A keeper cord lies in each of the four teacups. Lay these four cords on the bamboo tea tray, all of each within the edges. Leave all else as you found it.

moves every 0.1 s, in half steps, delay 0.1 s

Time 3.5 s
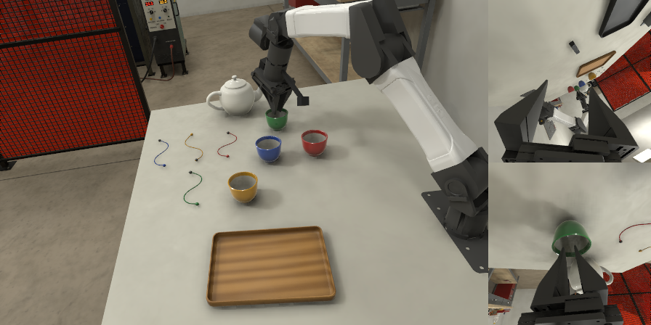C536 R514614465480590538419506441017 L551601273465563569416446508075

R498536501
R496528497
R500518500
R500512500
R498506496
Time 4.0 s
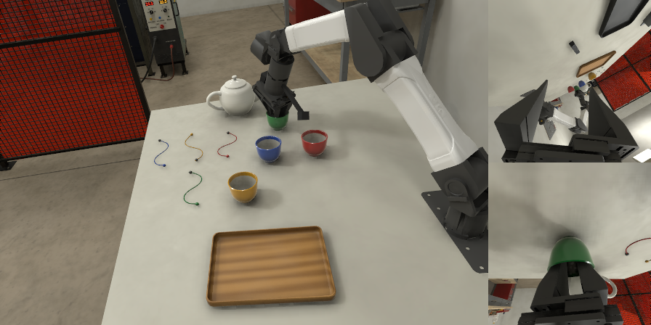C536 R513621466478590539419506441017 L551601273465563569416446508075

R503506496499500498500
R503506496
hold
R503506496499500498483
hold
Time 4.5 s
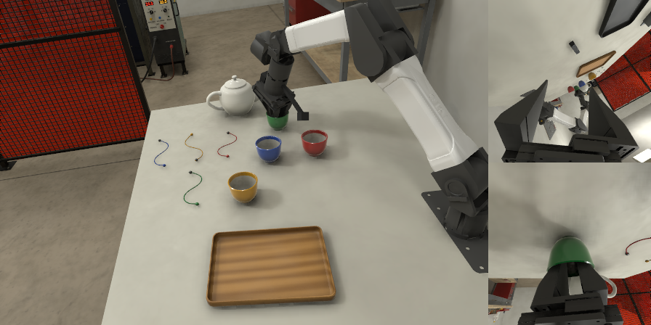C536 R513621466478589539419506441007 L551601273465563569416446508075

R503508496
hold
hold
R502508495
R502502495
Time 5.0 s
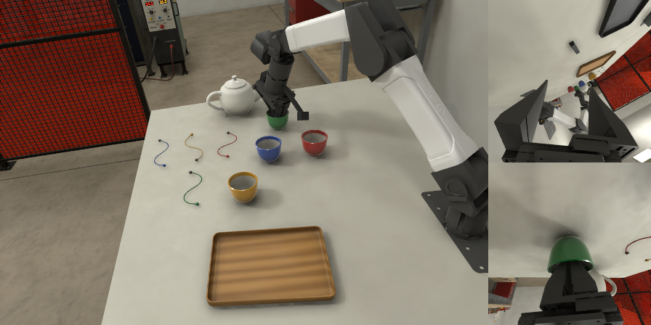C536 R513621466478589540419506441000 L551601273465563569416446508075

R503488496
R502466499
R496444500
R494428496504498503500
R496410495511500508500
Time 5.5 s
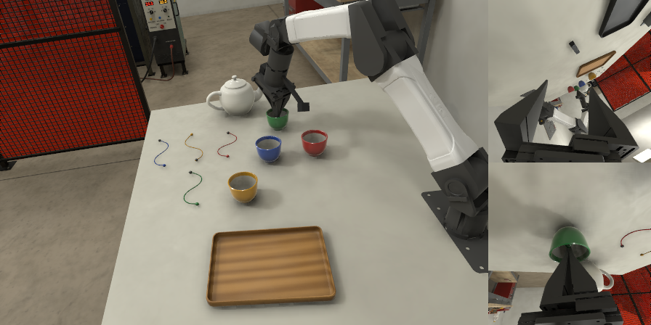C536 R513611465478589540419507441000 L551601273465563569416446508075

R497394490517500512500
R497380490520500515500
R497380490519500515500
R497394490518500514500
R498414492514500511500
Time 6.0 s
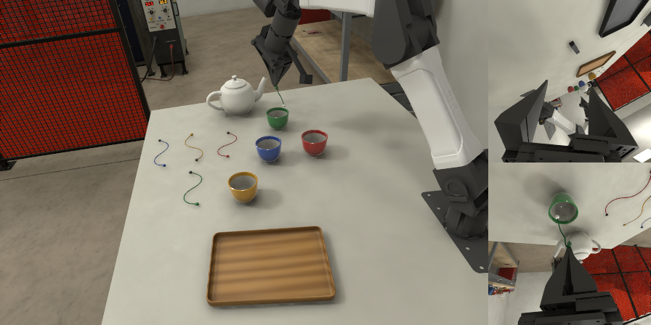C536 R513585463469580552419506442000 L551601273465563569416446508075

R499446494508500507500
R499472498
R496488497
hold
hold
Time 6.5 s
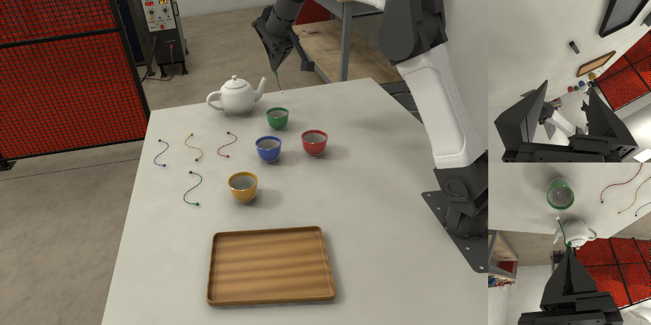C536 R513579463467577554419506442000 L551601273465563569416446508075

R494494469501494502500
R490494438501486502500
R488494406500478500500
R484494392500474500500
R485496385500472500500
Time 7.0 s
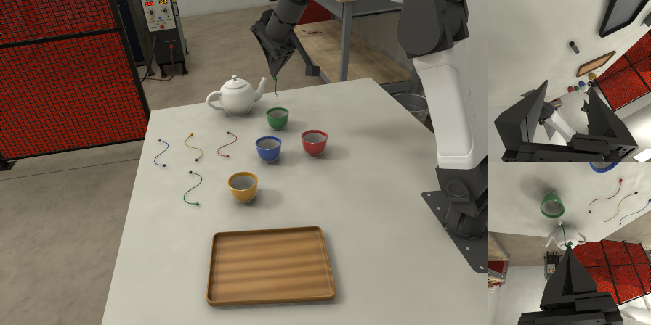C536 R511578447460577549427506432000 L551601273465563569416446508075

R487498384500472500500
R488502384502472499500
R487504382502472499500
R486506378500472500500
R486506383500472500500
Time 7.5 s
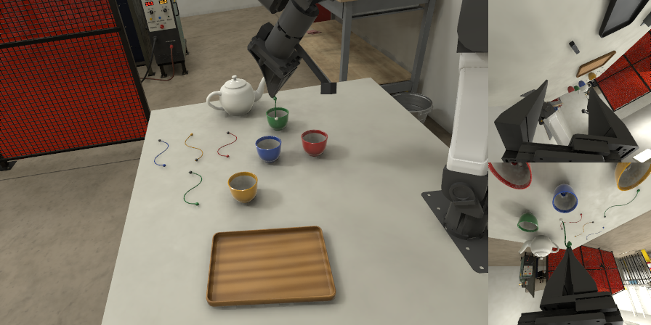C536 R508579418451578539445506417000 L551601273465563569416446508075

R486508383500472500500
R487510382500472500500
R488510384500472500500
R487510384500470500500
R487510386500472500500
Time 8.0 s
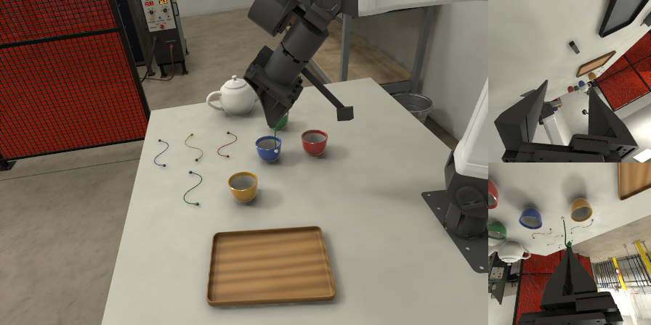C536 R505582389443578525467506406000 L551601273465563569416446508075

R488512384500472500500
R489516381500472500500
R487522386500472500500
R490542401500472500500
R492562415500472500500
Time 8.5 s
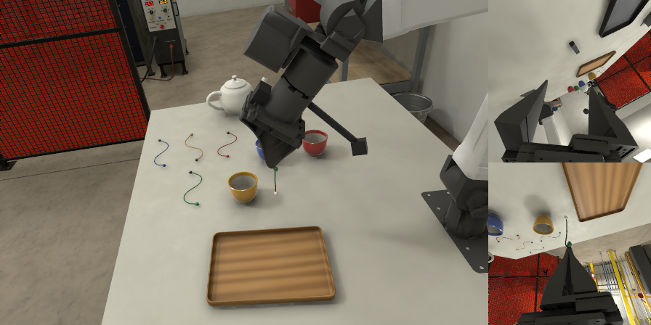C536 R502587361439579512489506401000 L551601273465563569416446508075

R496580437500474500500
R498588454500474500500
R499588456499474498500
R500586449499474498500
R501576442499476498500
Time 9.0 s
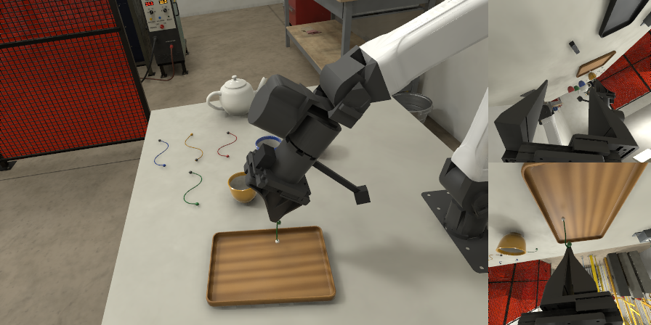C536 R501607348438579498510506401000 L551601273465563569416446508075

R503570441499478498500
R503558447499482498500
R504546458499484498517
R503526474
hold
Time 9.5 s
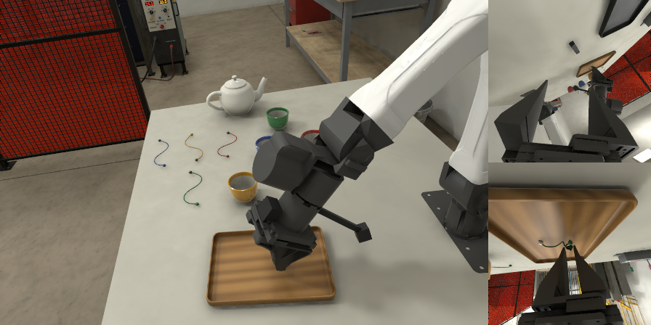C536 R501620337440579490523505403017 L551601273465563569416446508075

R503506496
hold
hold
hold
R507476514502508499500
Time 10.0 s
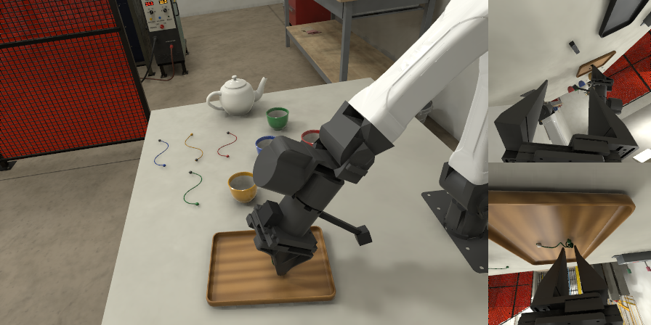C536 R501620337440579490523505403017 L551601273465563569416446508075

R513448532500518500500
R516422548499528503500
R518414565500532504500
R524422582502534504500
R532440594501536502500
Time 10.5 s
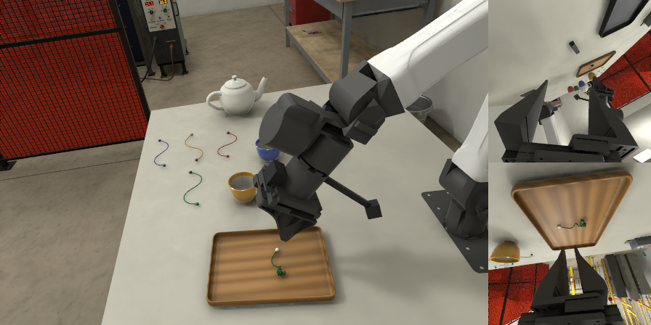C536 R506604351438578504501506400017 L552601273465563569416446508075

R537462600499536503500
R539476608499536503500
R539488612499536503500
R540496612501536502500
R541502609500536500500
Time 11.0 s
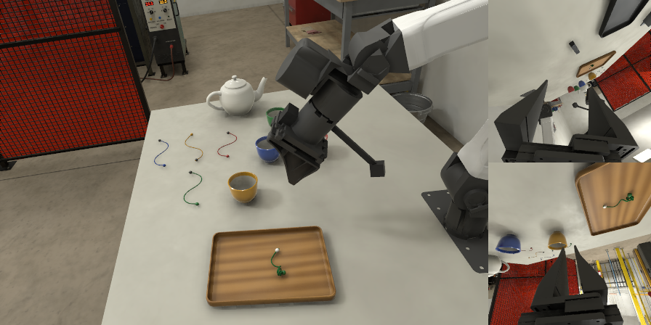C536 R514598377441577523471506404017 L551601273465563569416446508075

R542502611500536500500
R540502607498534501500
R541502604497534499500
R540502603492534493500
R539500599487534486500
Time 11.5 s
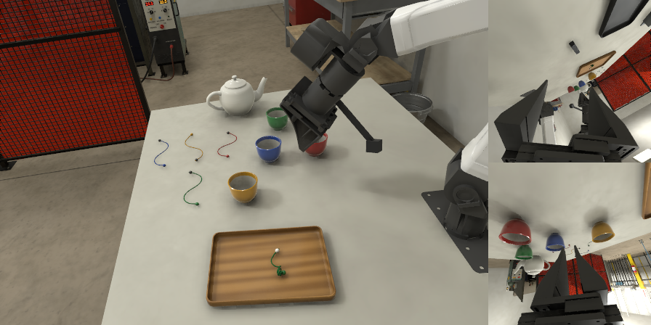C536 R524599404452579538444505417017 L551601273465563569416446508075

R536500598485534483500
R537500595485532483500
R538502588486530485500
R534502575487526486500
R523502549490518489500
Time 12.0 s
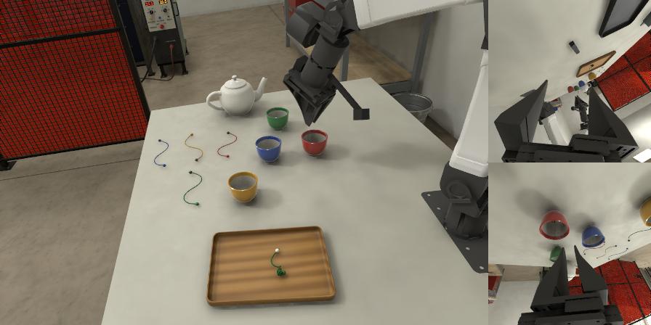C536 R532598426472588538425505434017 L551601273465563569416446508075

R513502527495510494500
hold
hold
hold
R503528505499502498500
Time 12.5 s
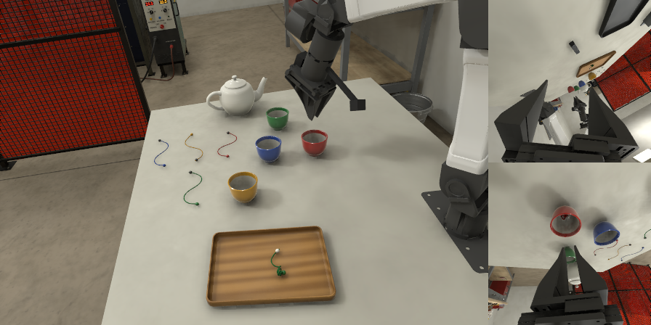C536 R534599429476590537423506436017 L551601273465563569416446508075

R506554508
R507574505
R506574504
R504568505499500498500
R504560503
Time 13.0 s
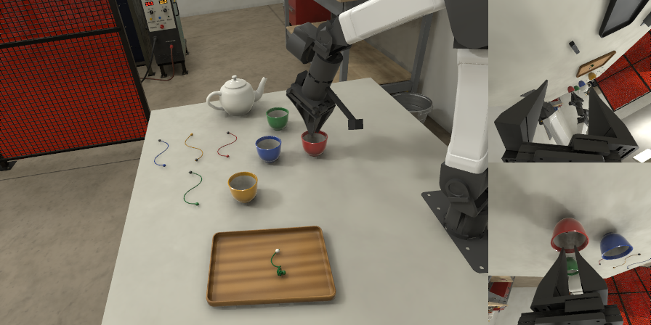C536 R534614431477590537423506437017 L551601273465563569416446508075

R502546499
R502538499
R504530500
R502524499
R501516497
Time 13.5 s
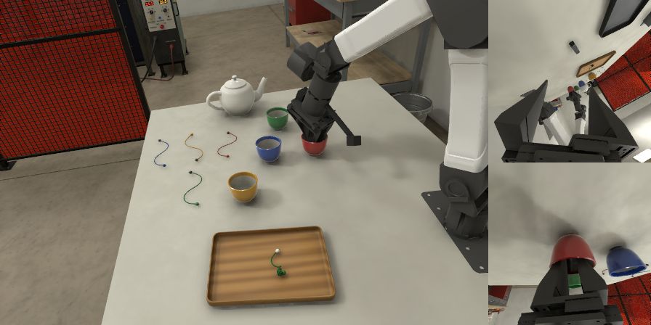C536 R534621431477590537423506437017 L551601273465563569416446508075

hold
R507512497
hold
R505512496498500496483
R505514496
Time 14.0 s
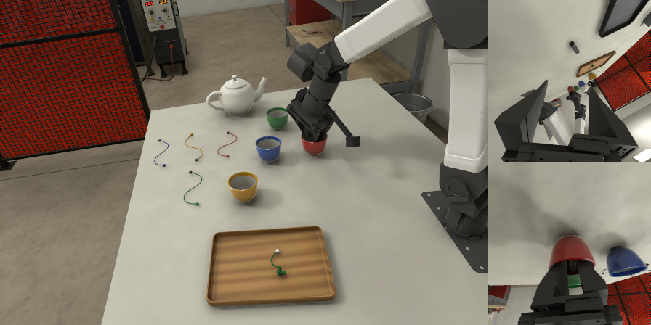C536 R534621431476589538423506437011 L551601273465563569416446508075

hold
hold
hold
hold
R505506496
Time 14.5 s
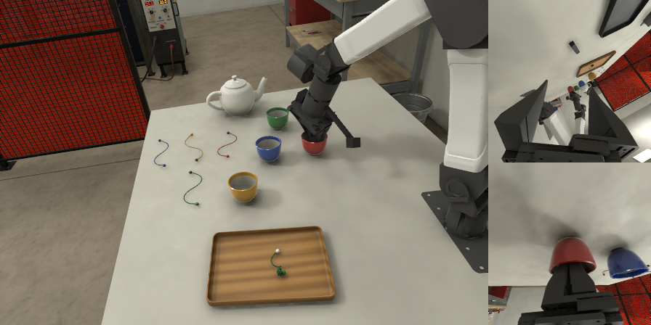C536 R534622431477590538423507437000 L551601273465563569416446508075

R505492496
R505474497
R504450498
R497430499504500503500
R496410500509500509500
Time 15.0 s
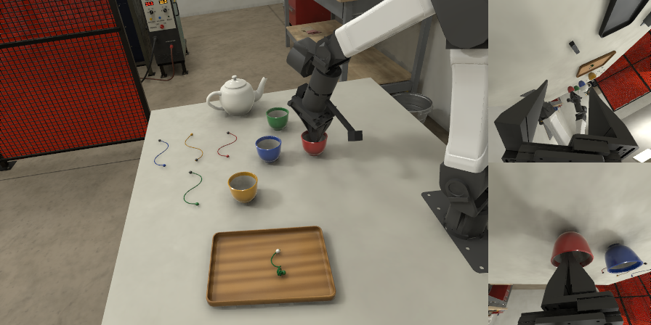C536 R534614430477590537423506437000 L551601273465563569416446508075

R494394496515500513500
R492384493519502515500
R491380491521500516500
R493388490519500515500
R494404492515500513500
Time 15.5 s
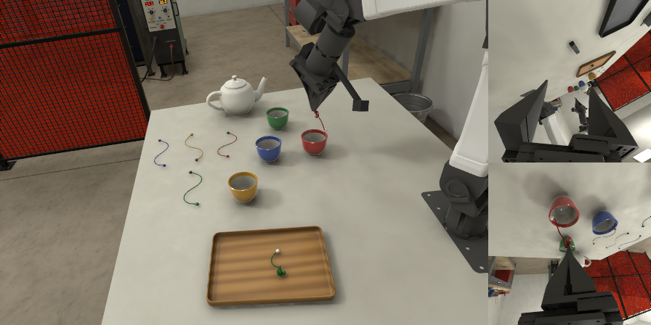C536 R533588429467581549422506438000 L551601273465563569416446508075

R497434495511500508500
hold
R501490497
hold
hold
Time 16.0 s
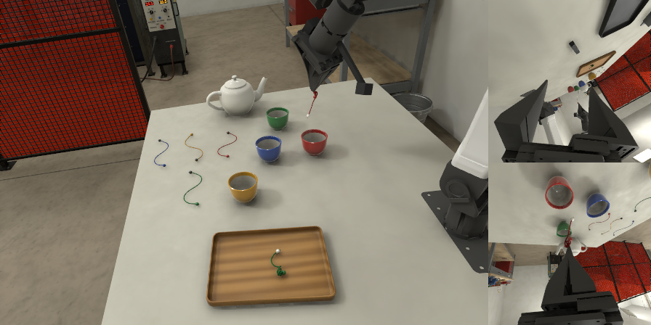C536 R532580428464577552422506438000 L551601273465563569416446508075

R490498469501492502500
R479502439500482500500
R472506409501472497500
R467508394501468497500
R464510384499464498500
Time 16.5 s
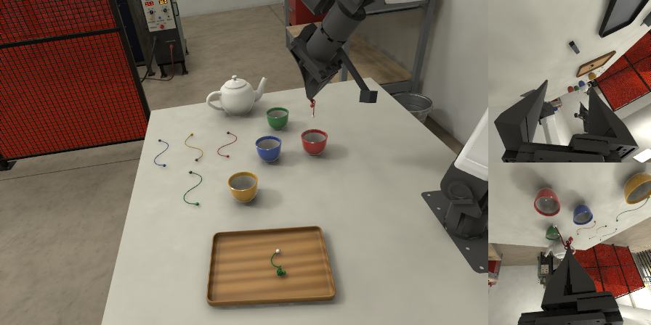C536 R527580413456577546434506425000 L551601273465563569416446508075

R467510385499464498500
R467510385499466498500
R465512381501464497500
R463514382501464497500
R464514384498464496500
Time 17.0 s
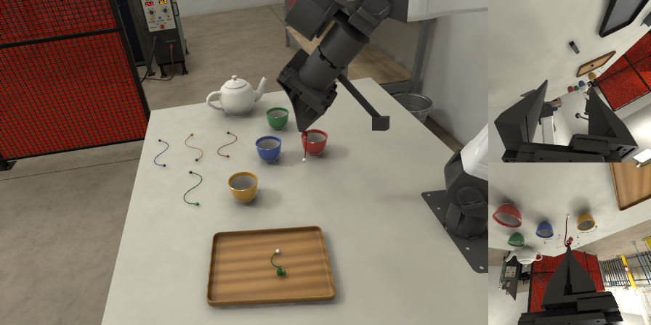C536 R518583384445578530459507409000 L551601273465563569416446508075

R464514384499464498500
R466518388501464497500
R470536397501464497500
R476560409499466498500
R487582431499466498500
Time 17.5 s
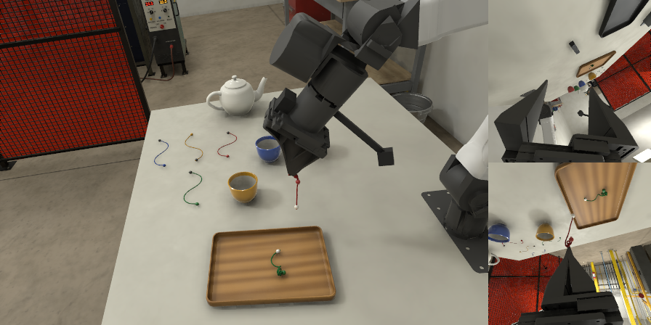C536 R510590357439578512488506401000 L551601273465563569416446508075

R493594448501466497500
R498594454501468497500
R500586449501470497500
R501578442499470498500
R502572439499472498500
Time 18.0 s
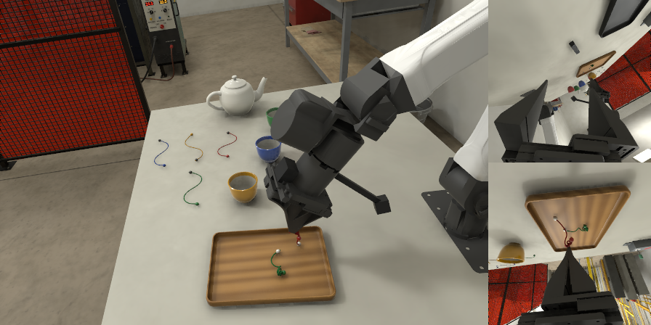C536 R509611344439579496515506401000 L551601273465563569416446508075

R503560447501476497500
R504546458501480497517
R504526476
hold
hold
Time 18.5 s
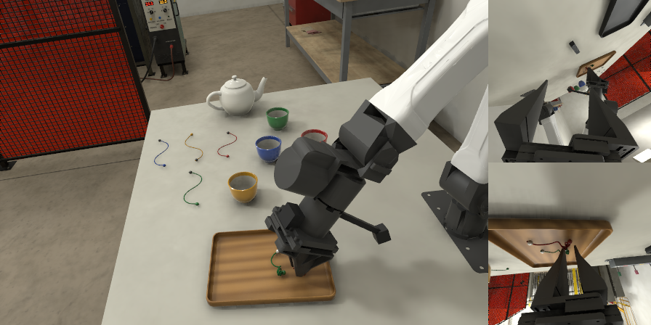C536 R509620336441580488527506404017 L551601273465564569416446508075

hold
hold
R501474515500508500500
R499444534500516500500
R496418555499524503500
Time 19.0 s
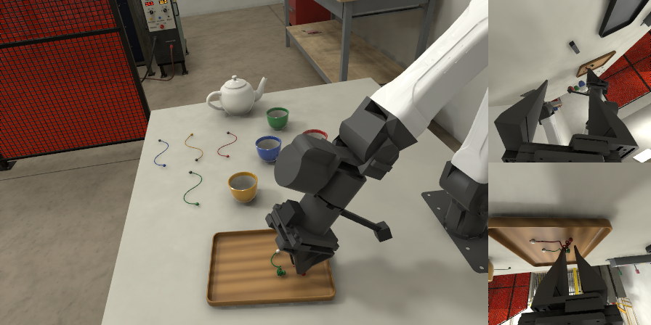C536 R509616339441580491522506403017 L551601273465564569416446508075

R493412572500530504500
R493422592500534504500
R494442603501532502500
R495464614501532502500
R495480618499532503500
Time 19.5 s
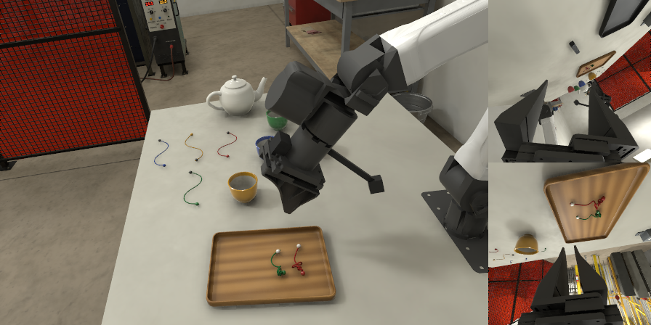C536 R507600362439579508496507400017 L551601273465564569416446508075

R495490622499534503500
R495496622501534502500
R493496623501532502500
R494496621499532503500
R495498622496532495500
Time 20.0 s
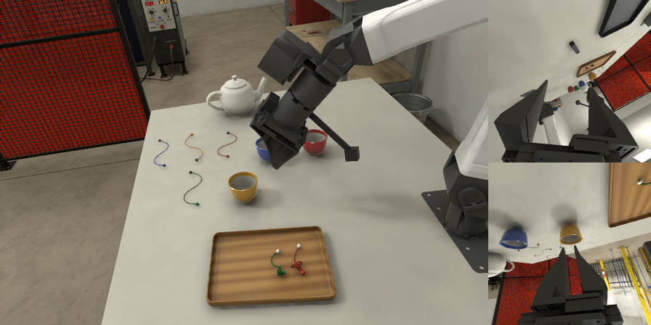C536 R506598392442577524469506405017 L551601273465564569416446508075

R498500621491534486500
R496500620489534481500
R499502614488532479500
R501504604488530479500
R505504589489526481500
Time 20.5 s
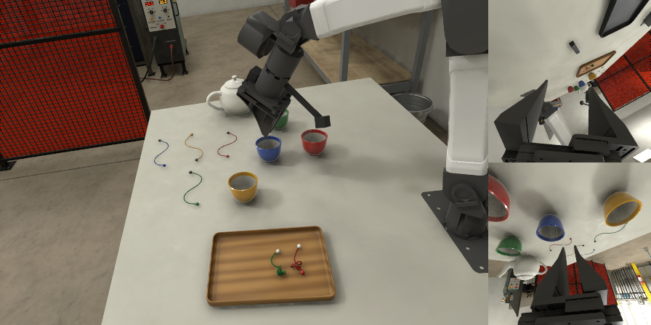C536 R504598420460586532445505416017 L551601273465564569416446508075

R504504560491518486500
R503504530494510492500
R503504512497504495500
hold
hold
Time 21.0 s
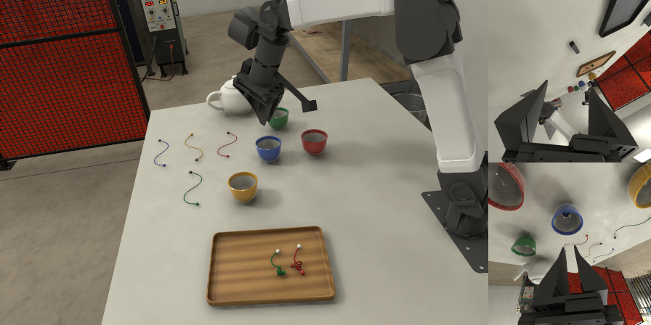C536 R504598428468590531439506421017 L551601273465564569416446508075

hold
R503528501
R502556499
R504576498
R503574501
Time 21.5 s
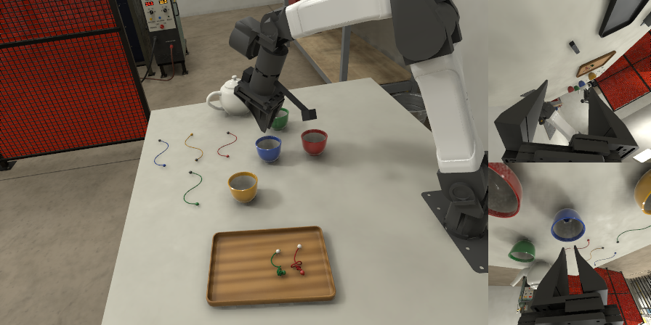C536 R504607428469590531439506421017 L551601273465564569416446508075

R499568498
R503560501
R503550501
R501540497
R501530497
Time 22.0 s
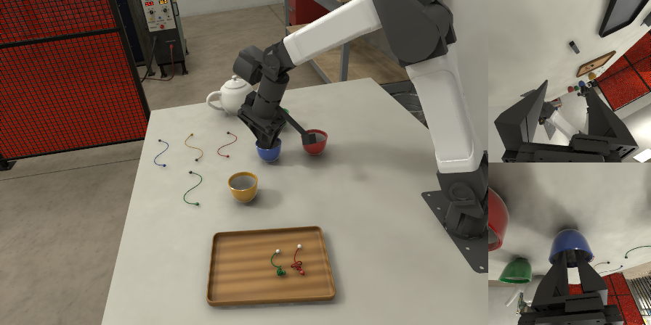C536 R504620428468590531439506421017 L551601273465564569416446508075

R502524499
R503518501
hold
hold
hold
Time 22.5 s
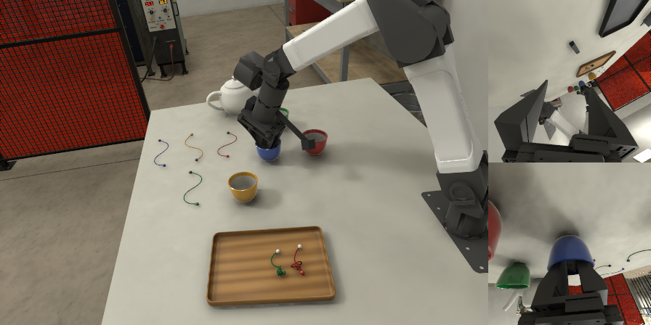C536 R503621428468589532439506421017 L551601273465564569416446508075

R505514496498500496483
R505516496
R508516498498502496500
hold
R505514493
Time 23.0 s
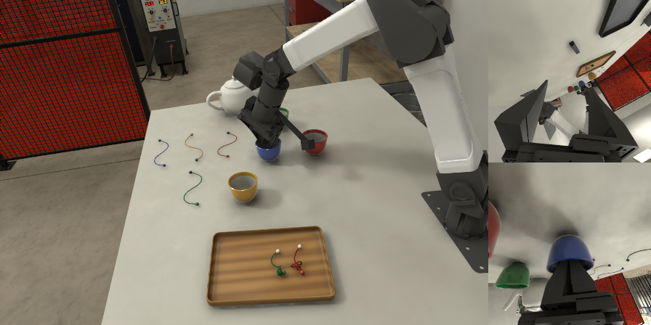C536 R503621428467589532439506421000 L551601273465564569416446508075

R506508495
R509492496
R505472493
R503444501500500500500
R497418504504500505500
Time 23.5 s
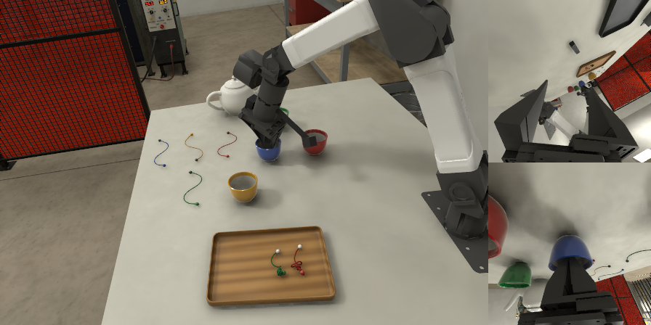C536 R505617427470590530439506421000 L551601273465564569416446508075

R493394499511500513500
R496382497515502517500
R497378493517500521500
R496382491516500519500
R497396493513500518500
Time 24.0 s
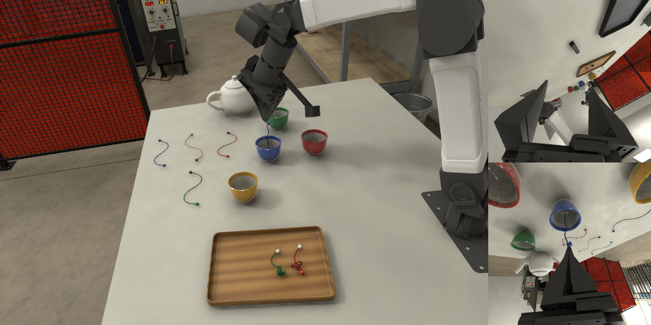C536 R503591426458582539438506421000 L551601273465564569416446508075

R498414492511500514500
R500446496
hold
R499490498
R499494498501500502500
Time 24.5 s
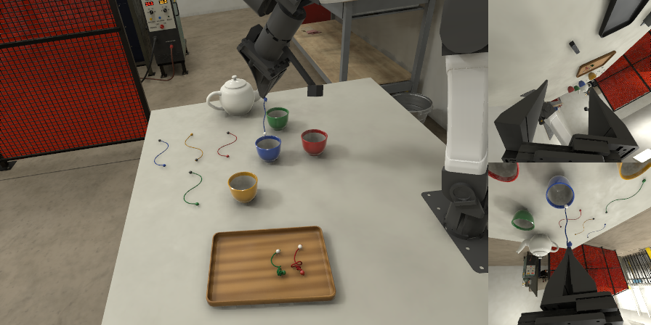C536 R503580426453577543438506422000 L551601273465564569416446508075

hold
hold
R495494467501494502500
R491494435501486502500
R488498406500478500500
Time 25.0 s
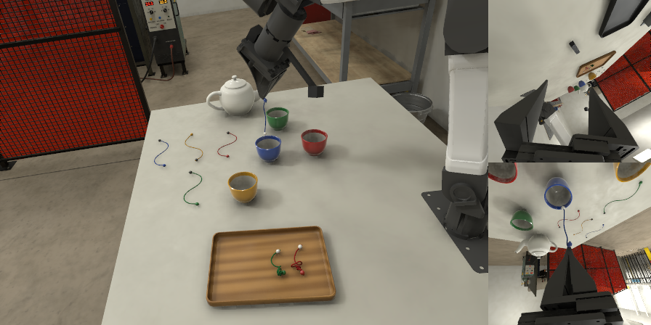C536 R502579420451577541441506419000 L551601273465564569416446508075

R486500392500474500500
R484502383500472500500
R483500382500472500500
R482502384502472499500
R482504384503472501500
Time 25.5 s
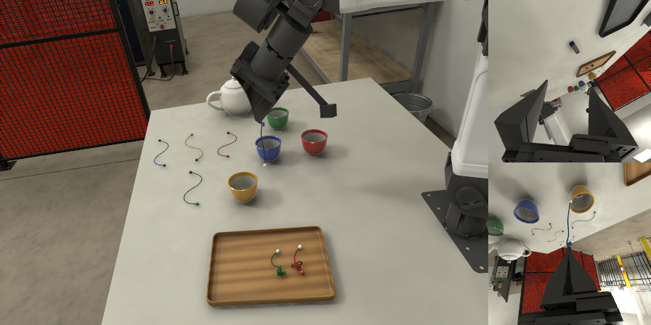C536 R498580392443577528462506408000 L551601273465564569416446508075

R486510383500472500500
R487514382500472500500
R486524387500472500500
R485534390500470500500
R489552403500472500500
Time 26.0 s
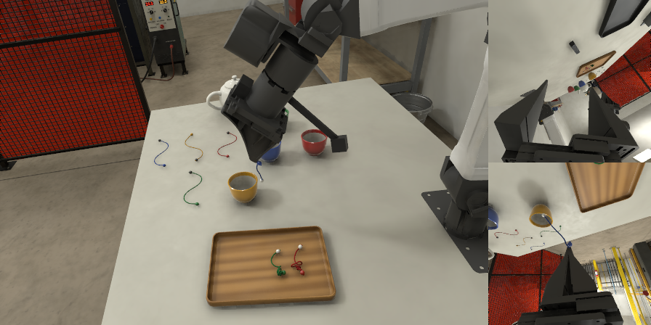C536 R495585363438577514485506401000 L551601273465564569416446508075

R490568418500472500500
R495588438501474497500
R498596454501474497500
R504592458501474497500
R505584451500476500500
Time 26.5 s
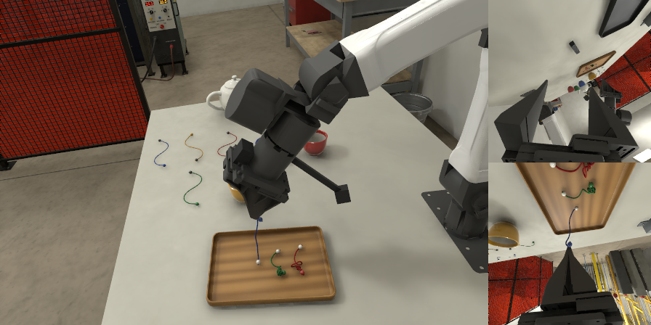C536 R493604348437578500507506400000 L551601273465564569416446508075

R503574441500476500500
R504568438499478498500
R503556445501480497500
R504546458501484497517
R502528477
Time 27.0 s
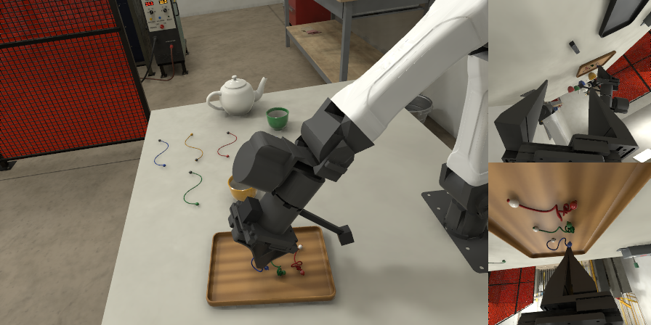C536 R494619335438578490523506403010 L551601273465564569416446508075

hold
R503506496
hold
hold
R503504496500498500500
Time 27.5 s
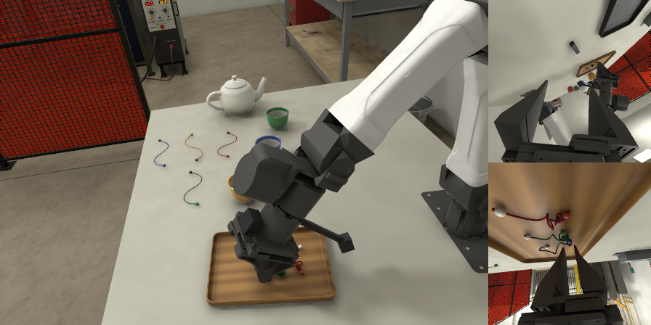C536 R494620334438578489524506403017 L551601273465564569416446508075

hold
R502504499
hold
R500484509501502497500
R499454525499512494500
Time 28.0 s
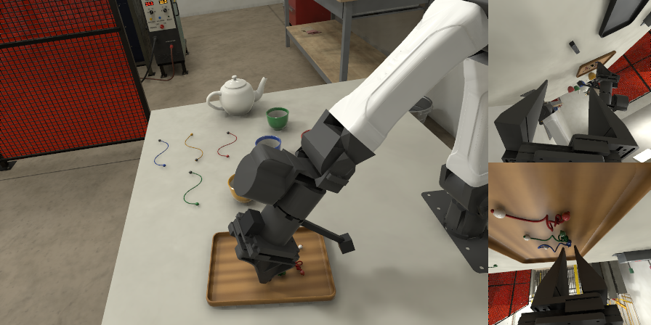C536 R494620335439578490524506403017 L551601273465564569416446508075

R494426547498520492500
R488410568500526491500
R486416587500528491500
R487430602499530489500
R490456613499530489500
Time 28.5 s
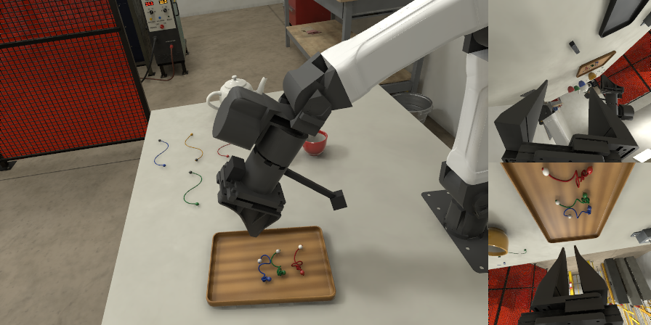C536 R491601352444583501504505400017 L552601273465564569416446508075

R488480619500530487500
R489494621500530487500
R487498621500530487500
R489498612499528489500
R490500600499524489500
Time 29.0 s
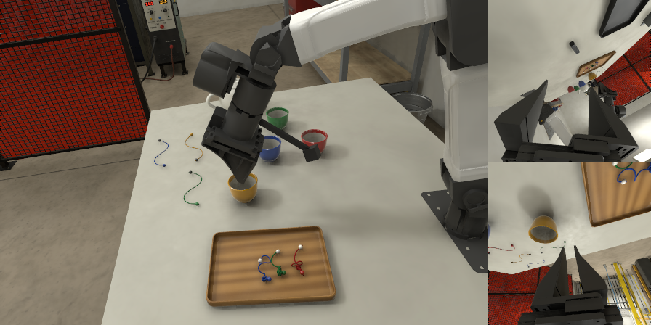C536 R488599381455588514480506402017 L551601273465564569416446508075

R494502571498518492500
R498502543
R501502521501506497500
hold
hold
